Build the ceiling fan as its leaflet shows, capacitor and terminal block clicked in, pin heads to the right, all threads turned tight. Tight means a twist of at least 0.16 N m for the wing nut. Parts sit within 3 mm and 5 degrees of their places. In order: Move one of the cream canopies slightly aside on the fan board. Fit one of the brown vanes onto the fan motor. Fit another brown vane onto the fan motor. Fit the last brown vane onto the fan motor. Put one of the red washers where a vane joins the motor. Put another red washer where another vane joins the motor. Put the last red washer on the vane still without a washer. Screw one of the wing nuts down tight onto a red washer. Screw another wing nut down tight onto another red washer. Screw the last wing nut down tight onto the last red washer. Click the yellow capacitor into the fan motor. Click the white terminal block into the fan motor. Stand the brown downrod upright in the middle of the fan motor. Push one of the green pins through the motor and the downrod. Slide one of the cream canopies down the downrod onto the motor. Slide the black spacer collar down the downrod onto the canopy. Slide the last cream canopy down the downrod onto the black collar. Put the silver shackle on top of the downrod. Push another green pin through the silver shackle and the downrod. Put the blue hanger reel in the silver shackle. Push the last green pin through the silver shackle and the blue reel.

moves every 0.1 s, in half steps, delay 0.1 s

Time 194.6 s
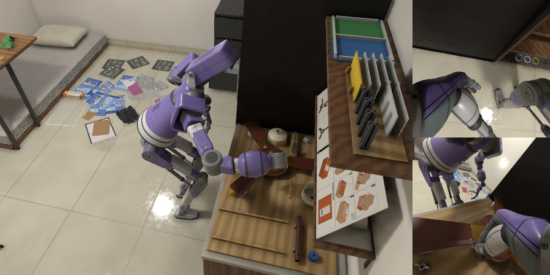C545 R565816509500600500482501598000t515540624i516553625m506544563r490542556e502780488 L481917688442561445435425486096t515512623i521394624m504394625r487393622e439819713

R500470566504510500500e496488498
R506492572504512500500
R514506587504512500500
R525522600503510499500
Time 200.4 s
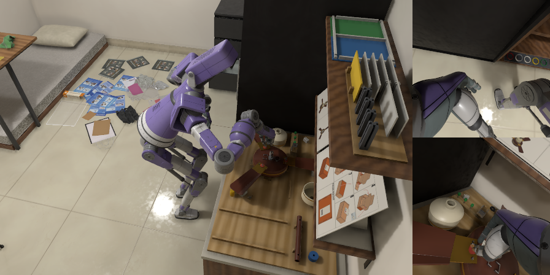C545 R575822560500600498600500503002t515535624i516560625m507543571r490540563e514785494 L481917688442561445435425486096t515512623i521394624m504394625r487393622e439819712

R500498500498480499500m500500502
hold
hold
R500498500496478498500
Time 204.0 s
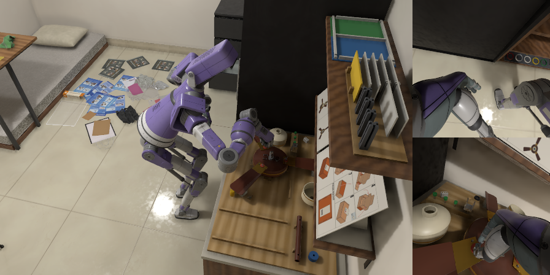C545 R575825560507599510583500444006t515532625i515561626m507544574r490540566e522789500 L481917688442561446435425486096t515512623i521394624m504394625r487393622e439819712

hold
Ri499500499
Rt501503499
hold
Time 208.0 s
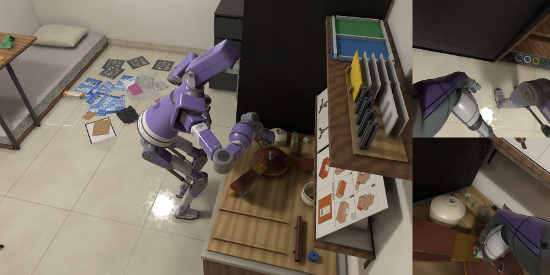C545 R575826560500600504599500484006t515532625i516561626m507544574r490540566e515785495 L481917688442561446435425486096t515512623i521394624m504394625r487393622e439819712

R496500498514584492500
R498502499505540496500
R500500500
Rt501503500i499500500
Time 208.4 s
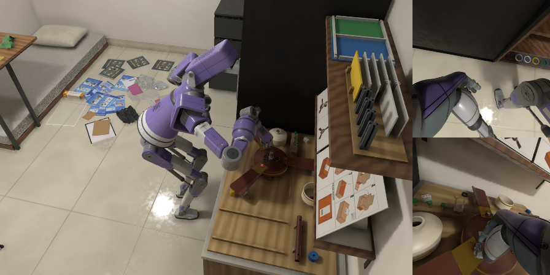C545 R575826560511599511572500431006t515531624i516561625m507544574r490540566e524789502 L481917688442561446435425486096t515512623i521394624m504394625r487393622e439819712

hold
hold
R502494501494454506500e473478474
R504486502485406510500i499500501
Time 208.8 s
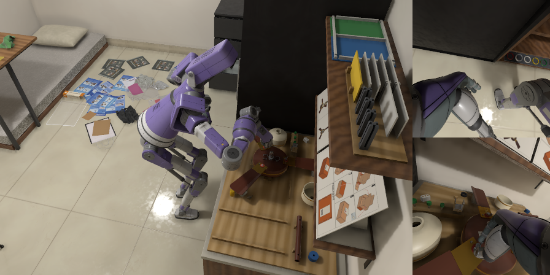C545 R575826560510599511575500434005t515532624i515561625m507544574r490540566e525789502 L481917688442561445435425486096t515512623i521394624m504394625r487393622e439819712

R502480501479386509500
R501482503477386505500t500499500i500501500
R500486504476384498500i500500499
R497492505478384495500e455480473
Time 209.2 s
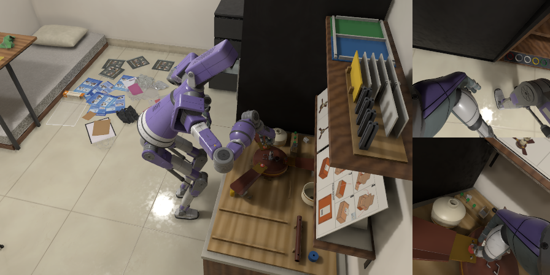C545 R575822560500600497600501510004t516534624i515561626m507544574r490540566e514783494 L481917688442561445435425486096t515512623i521394624m504394625r487393622e439819712

R496498503482390490500e461480479
R497498501486394488500
R496500500492400489500
R496500498496404491500
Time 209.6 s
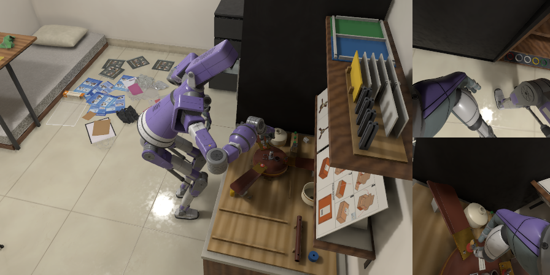C545 R575821560513598489562501578005t515533624i515561625m507544574r490540566e507779490 L481917688442561445435425486096t515512623i521394624m504394625r487393622e439819713

R498500495498402492500
R500500496500400496500
R501500498500396500500
R501502498499388506500
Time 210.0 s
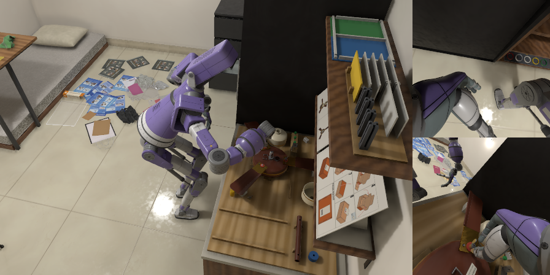C545 R575821560522598501495500600005t515533624i515561625m507544574r490540566e509781491 L481917688442561446435425486096t515512623i521394624m504394625r487393622e439819713

R504500497495386509500e600510568
R504500500492384511500
R504504502489398512500e589492580
R502520501489442508500
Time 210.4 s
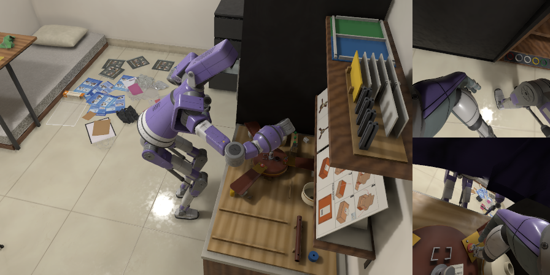C545 R575821560509599512423499563005t515533624i515561625m507544574r490540566e528784504 L481917688442561446435425486096t515512623i521394624m504394625r487393622e439819712

R501526498496494500500
R497522496504554493500
R495508497508594489500
R495500502508612489500
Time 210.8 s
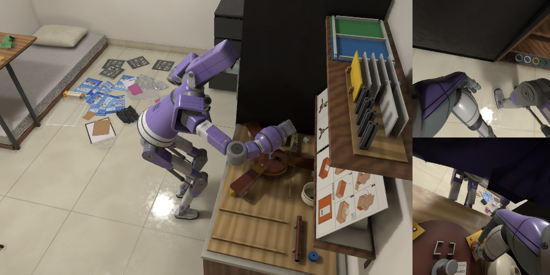C545 R575826560511599511430500571005t515532624i515561625m507544574r490540566e530785506 L481917688442560445435425486096t515512623i521394624m504394625r487393622e439819712

R496500503505614491500e404486434
R498500504503608495500
R500500504501602498500
R502500505504598502500i500499500
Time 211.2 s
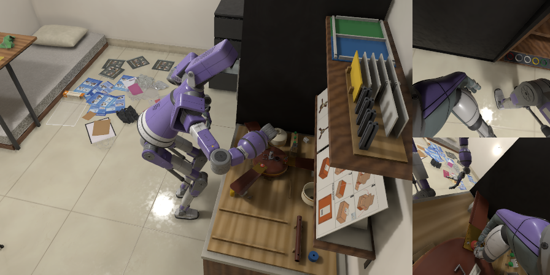C545 R575826560521598499503501600006t515532624i515562625m507544574r490540566e511783492 L481917688442561445435425486096t515512623i521394624m504394625r487393622e439819712

R503498504504598505500
R504500502507596508500
R504500500509598509500e510498503
R504500500513600509500
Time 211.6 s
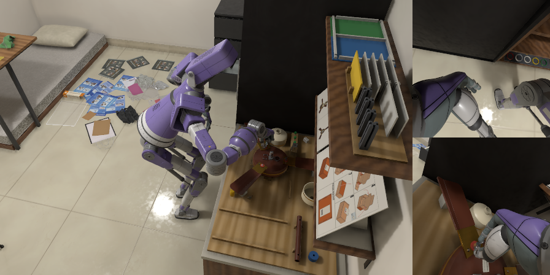C545 R575826560511599489568500574006t515532624i516561625m507544574r490540566e506782490 L481917688442561445435425486096t515512623i521394624m504394625r487393622e439819712

R505498498518608510500
R505500496524614506500t501501500
R503500495524614502500e542512523
R500500496524616497500
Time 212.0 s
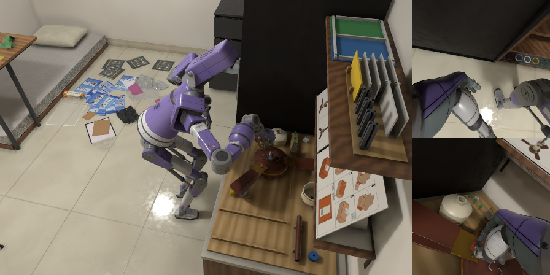C545 R575826560500600500600500503006t515532624i516561625m507544574r490540566e512784493 L481917688442561445435425486096t515512623i521394624m504394625r487393622e439819712

R497500496523616492500
R497500496516602491500t501502500
R498500499507558495500
hold
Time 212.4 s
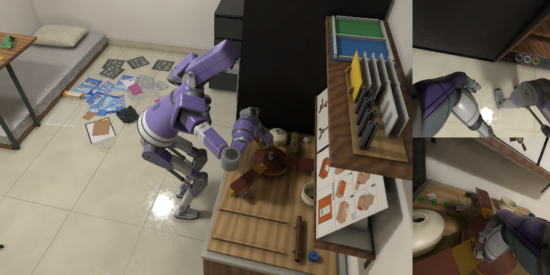C545 R575826560510599511574500433006t514531625i516561625m507544574r490540566e523788501 L481917688442561446435425486096t515512623i521394624m504394625r487393622e439819712

R500500500500502500500
Rt502503499
R500498500499486502500e491488491
R502492501492444507500
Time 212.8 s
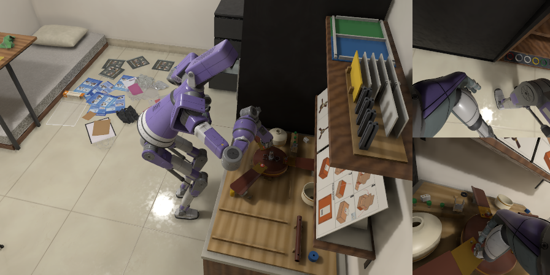C545 R575826560510599511573500432006t514532625i516561625m507544574r490540566e524789502 L481917688442561445435425486096t515512623i521394624m504394625r487393622e439819712

R504486502484406509500
R503482504478390506500t502502500
R500482504476386503500t500499500e448470465
R498488504476386498500t499498500
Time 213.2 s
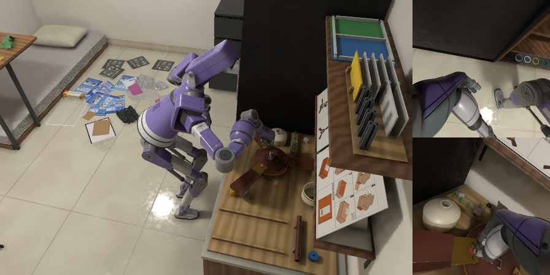C545 R575823560500600501600500493003t516534624i515561625m507544574r490540566e516784495 L481917688442561445435425486096t515512623i521394624m504394625r487393622e439819712

R498494504478388495500
R496498503484390491500
R496500500488392489500
R496500498492400489500
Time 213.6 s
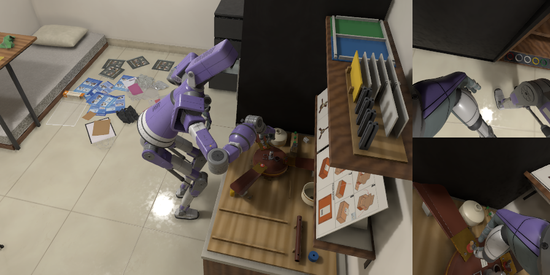C545 R575821560510599489573500568005t515532624i515561625m507544574r490540566e508780490 L481917688442561445435425486096t515512623i521394624m504394625r487393622e439819712

R496500498496402491500
R499500497498402495500
R499500497499400497500e540508519
R502500496500394500500
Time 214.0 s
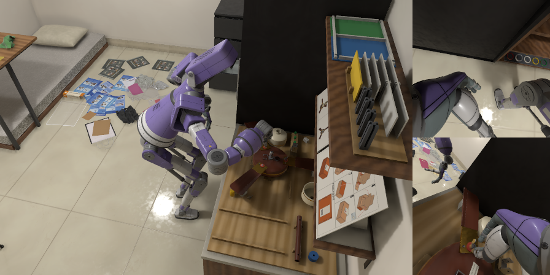C545 R575821560521598498509500600005t515532624i515561625m507544574r490540566e508781490 L481917688442561445435425486096t515512623i521394624m504394625r487393622e439819712

R502500496499388506500
R503502499494386511500e601510571
R504500500489386512500
R504506502487406511500
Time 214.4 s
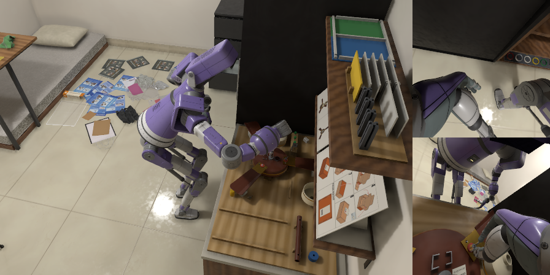C545 R575821560513599512433500574005t515532624i515561625m507544574r490540566e524784501 L481917688442561446435425486096t515512623i521394624m504394625r487393622e439819712

R502522501492452507500e541502543
R498528499498508499500e491502491
R496518498505564491500
R494506499508600489500
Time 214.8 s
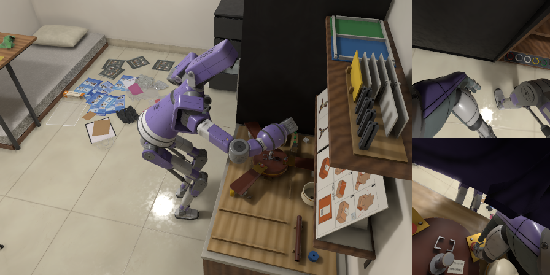C545 R575826560508599510419500559005t515532624i515561625m507544574r490540566e533784509 L481917688442561445435425486096t515512623i521394624m504394625r487393622e439819712

R496500500508614489500
R496500503505612491500
R498500504503606495500t501501501e421478453
R500500504502604496500
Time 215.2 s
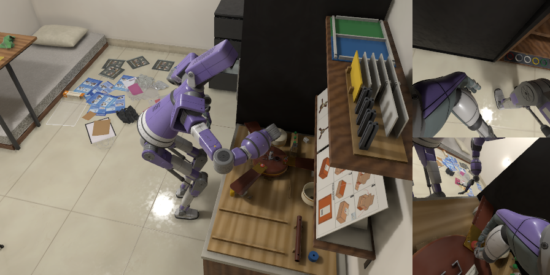C545 R575826560521598502487501599006t514532624i515562626m507544574r490540566e514784494 L481917688442561445435425486096t515512623i521394624m504394625r487393622e439819712

R503498504504600502500t502501501
R503498504506596506500t502501500
R504500502507596508500
R504500500510598510500t501501499
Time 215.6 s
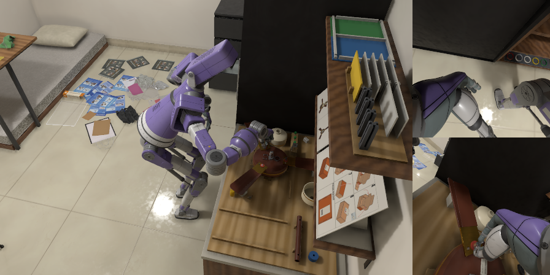C545 R575826560515598489557500582006t515532625i516562625m507544574r490540566e506781490 L481917688442561445435425486096t515512623i521394624m504394625r487393622e439819712

R504498500515602510500t501501499i500499500
R505498498519608508500e533508515
R505500496523612503500
R503500495525616500500
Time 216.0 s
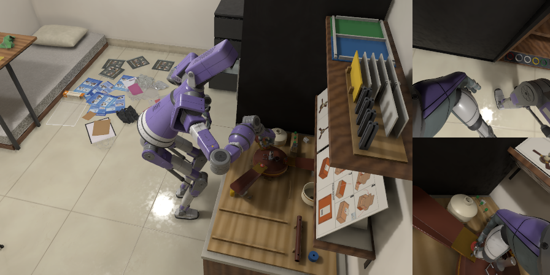C545 R575826560501600496598500519006t515532624i516561626m507544574r490540566e510783492 L481917688442561446435425486096t515512623i521394624m504394625r487393622e439819712

R498500495525614495500e552518535
R497500496523614492500t501502500i499499500
R496500498514592492500
R498502499507550495500
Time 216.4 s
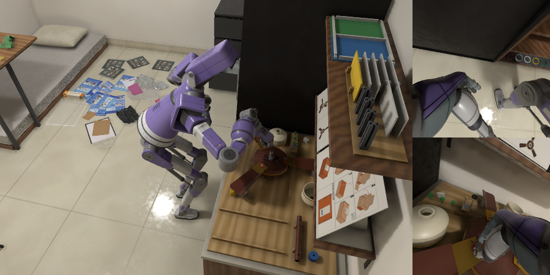C545 R575826560508599511581500441006t515532625i515561626m507544574r490540566e521787499 L481917688442561445435425486096t515512623i521394624m504394625r487393622e439819712

R500500500
R500500500t501503499
Ri499500499
hold
R500500500499496502500
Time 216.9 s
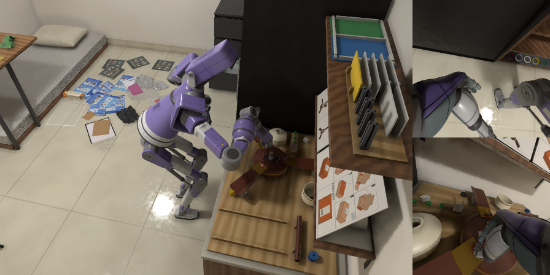C545 R575826560511599512572500431005t515532624i515561626m507544574r490540566e524789502 L481917688442561445435425486096t515512623i521394624m504394625r487393622e439819712

R502494501493458505500
R504486502485414510500i499500500
R503482504479392509500e448464458
R502482505477386505500t500499500i500501500
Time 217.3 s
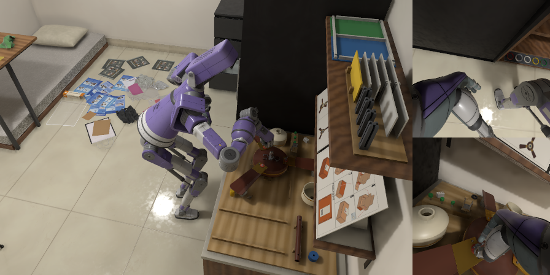C545 R575825560504600508590500456004t515534624i516561625m507544574r490540566e520787498 L481917688442561445435425486096t515512623i521394624m504394625r487393622e439819712

R500486504477386501500
R498490504477386497500
R496496503482390490500
R495500502488392489500
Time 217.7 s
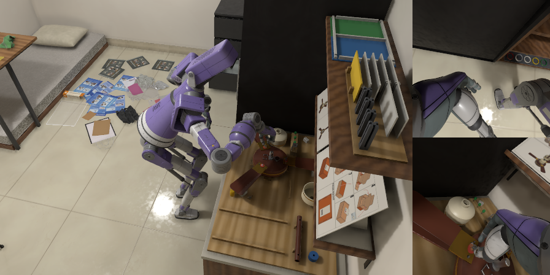C545 R575822560502600491593501538005t515533624i516561625m507544574r490540566e511782492 L481917688442561445435425486096t515512623i521394624m504394625r487393622e439819712

R496500498491398491500
R497500496494400490500e495494497
R497500496498398492500
R500500496499400497500
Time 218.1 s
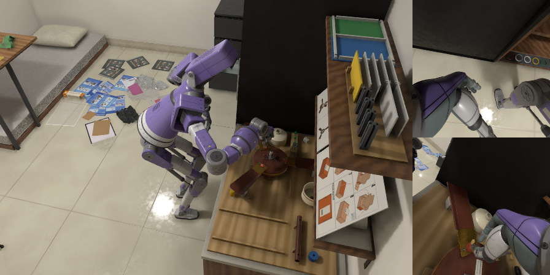C545 R575822560518598491539501592005t515533624i516561625m507544574r490540566e507780490 L481917688442561445435425486096t515512623i521394624m504394625r487393622e439819712

R501502498501394503500
R501500498499388506500
R501500498497386510500e594508565
R504500500491386513500
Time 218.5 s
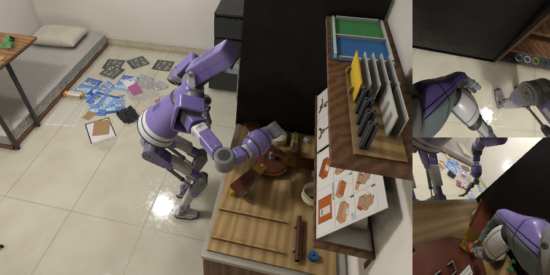C545 R575822560519598507464501593005t515533624i516561625m507544574r490540566e518784496 L481917688442561446435425486096t515512623i521394624m504394625r487393622e439819713

R504504500489402512500
R502520501492442507500
R498528499496494500500
R495522497503552495500e456506456
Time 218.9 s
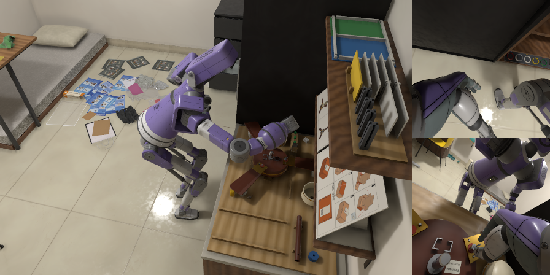C545 R575823560505599511414499551005t515533624i516561625m507544574r490540566e534784511 L481917688442560446435425486096t515512623i521394624m504394625r487393622e439819712

R496508498508596489500e417500423
R496502500507612488500e397492417
R495500502506614489500t501500501
R498500504503610495500
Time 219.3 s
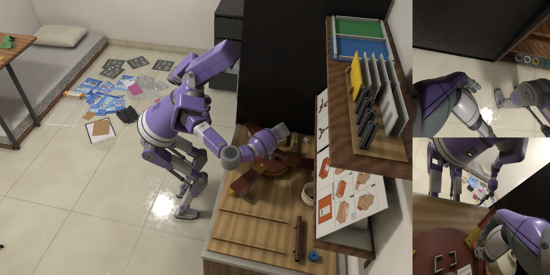C545 R575826560517598507455501589005t514533624i516562625m507544574r490540566e520785498 L481917687442561445435425486096t515512623i521394624m504394625r487393622e439819712

R500500504501606498500i500499501
R502500505502600501500
R503498504503596504500t502501500
R504500502507598508500
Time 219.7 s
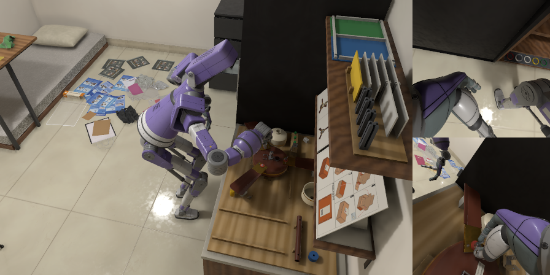C545 R575826560519598492531501595006t514532625i516562626m507544574r490540566e507782490 L481917688442561445435425486096t515512623i521394624m504394625r487393622e439819713

R504500500511600508500i500498499
R504500500516608509500t501501499i499498499e522502510
R504500497519612508500
R505498496522614505500
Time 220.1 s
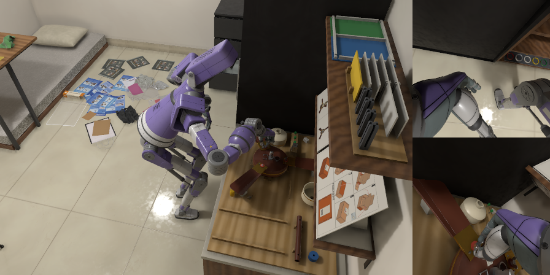C545 R575826560505599490587501549006t515532625i515561626m507544574r490540566e509782491 L481917688442561446435425486096t515512623i521394624m504394625r487393622e439819713

R503500495525616500500
R500500496525616495500t501502500
R497500496521616491500e560524544
R496500498515594490500
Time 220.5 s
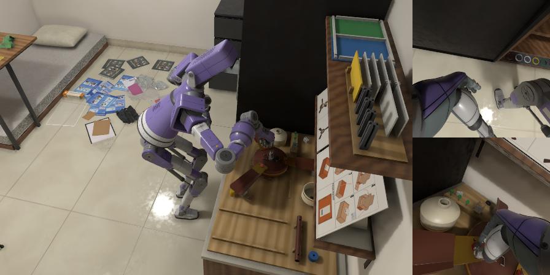C545 R575826560502600506595500467006t515531624i515561625m507544574r490540566e518787497 L481917688442561446435425486096t515512623i521394624m504394625r487393622e439819712

R498500499507550495500
hold
Ri500500499
Rt502503499
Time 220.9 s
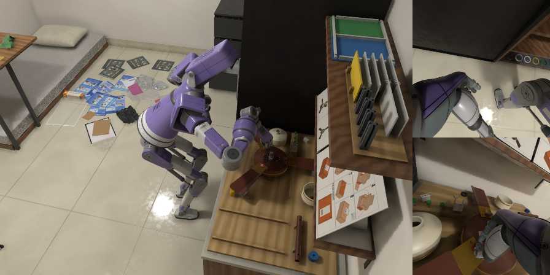C545 R575826560510599511572500431006t515531625i515561625m507544574r490540566e525790503 L481917688442561445435425486096t515512623i521394624m504394625r487393622e439819713

R500496500496478503500
R502488501489434508500
R504482502482400508500i499500501
R503482504478388506500t500501500e447466460
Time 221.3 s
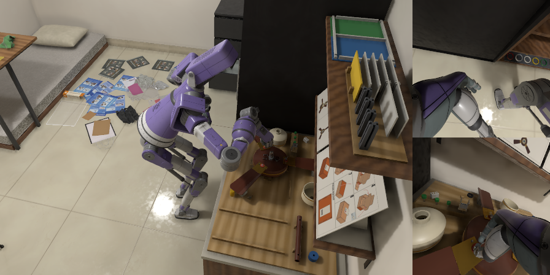C545 R575825560505599509585500448004t516533624i516560625m507544574r490540566e521788500 L481917688442560445435425486096t515512623i521394624m504394625r487393622e439819713

R500484504476386503500t499499501i500501501e450468466
R500488504476384498500e455478473
R498494504481386494500e458486477
R496498503484390491500t499499500
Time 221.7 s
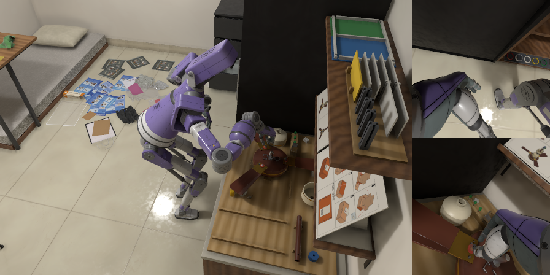C545 R575822560502600492596500528005t516533625i515561626m507544574r490540566e512782492 L481917688442561445435425486096t515512623i521394624m504394625r487393622e439819712

R496500500488396489500
R496500498494400490500
R496500498498400492500
R497500496498400495500
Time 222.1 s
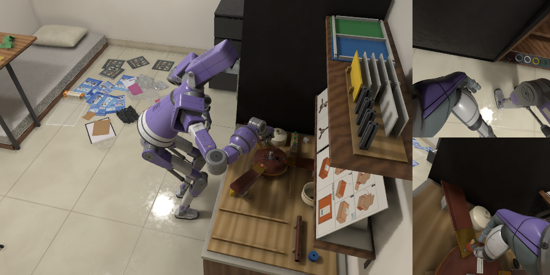C545 R575822560517598490548501588006t515532625i516561626m507544574r490540566e506781490 L481917688442561445435425486096t515512623i521394624m504394625r487393622e439819712

R500502496498398499500e545510522
R502500496500392504500
R504500497498386508500
R504500500494384511500e600504572
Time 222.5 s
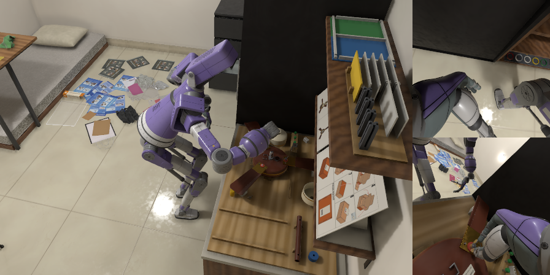C545 R575822560520598505475501597006t515532625i516561626m507544574r490540566e515783494 L481917688442561446435425486096t515512623i521394624m504394625r487393622e439819713

R504500500488388514500
R502510501488420509500
R500526500493466505500
R496528498499524497500
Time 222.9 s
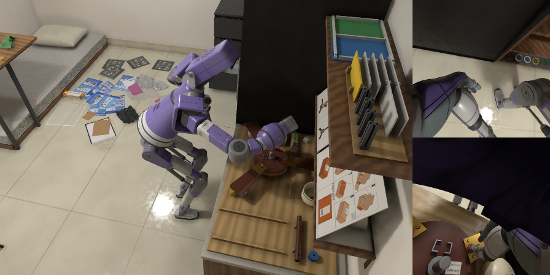C545 R575822560506599511415500553006t515532625i516561626m507544574r490540566e533784510 L481917688442560445435425486096t515512623i521394624m504394625r487393622e439819713

R496514498507578490500
R496504498509606487500e405496419
R496500500507616488500
R496500503502614492500t502501500
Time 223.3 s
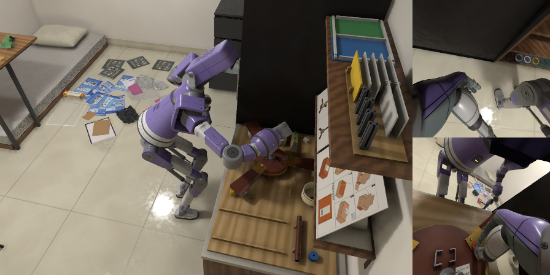C545 R575826560516598509446501584006t514532625i516562626m507544574r490540566e522786500 L481917688442561445435425486096t515512623i521394624m504394625r487393622e439819713

R500498504502608496500i500498499
R502498505503602499500
R503498504504598502500
R503498504506598506500
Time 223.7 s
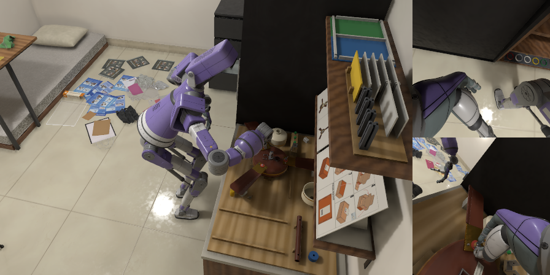C545 R575826560520598494522502597006t515532625i516562626m507544574r490540566e508783490 L481917688442561445435425486096t515512623i521394624m504394625r487393622e439819712

R504498502510598507500t501501499
R504498500513604509500i499498499e519500508
R505498498518610510500
R505498496521614507500
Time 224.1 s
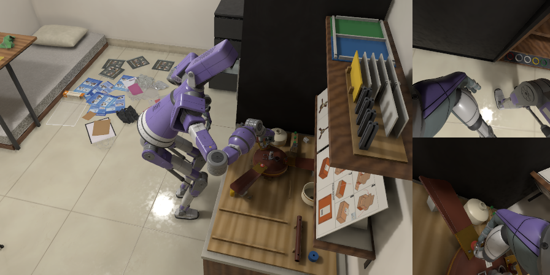C545 R575826560507599489582501557006t515532624i515562625m507544574r490540566e508783491 L481917688442561445435425486096t515512623i521394624m504394625r487393622e439819712

R503500495524614502500
R500500496524616497500e549520531
R497500496523612492500
R497500496519608490500i499499500
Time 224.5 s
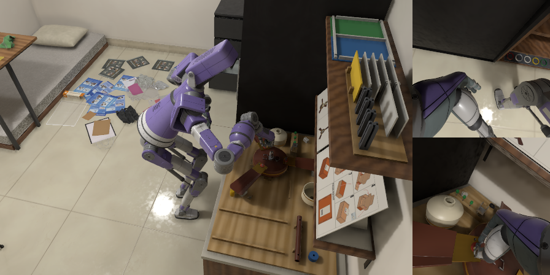C545 R575826560501600504597500477005t515532624i516561625m507544574r490540566e516786496 L481917688442561446435425486096t515512623i521394624m504394625r487393622e439819713

R496500498511574492500
R498500499504530497500t501502500
Ri499499500
hold
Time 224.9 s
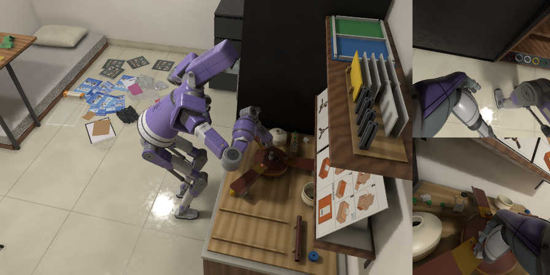C545 R575826560511599511572500431006t515532624i515561625m507544574r490540566e524791503 L481917688442561446435425486096t515512623i521394624m504394625r487393622e439819713

Ri499500500
R500500500499494502500
R502494501493458505500i499500500e478478477
R504488502486414508500
